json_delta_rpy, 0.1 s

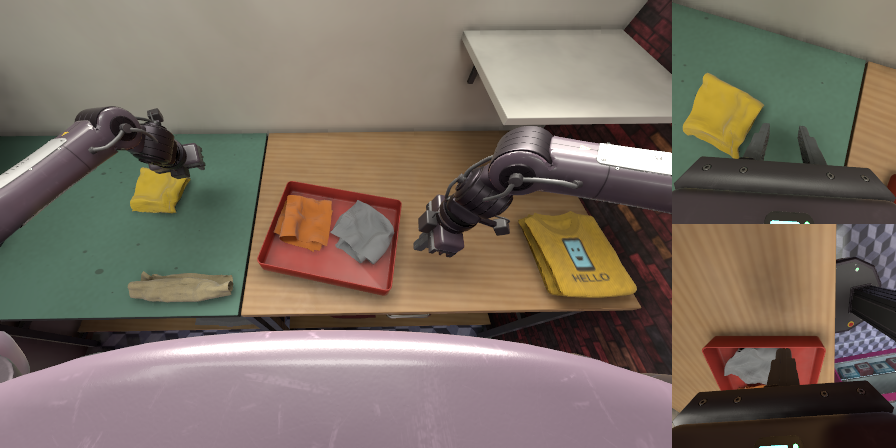R 389 -189 129, 3 22 -97, -99 12 0, 0. L 630 399 116, 49 16 -86, 27 -96 -3, 40. Base. Head 0 60. Camera 123 1 680, 50 0 -86, 0 -100 0

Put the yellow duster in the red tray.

{"right": {"position": {"x": 0.2, "y": -4.3, "z": 0.1}, "rotation": {"roll": -0.2, "pitch": 0.0, "yaw": 0.2}, "grip": 0.02}, "left": {"position": {"x": 6.1, "y": 13.9, "z": -9.6}, "rotation": {"roll": 0.4, "pitch": 0.3, "yaw": 3.8}}}
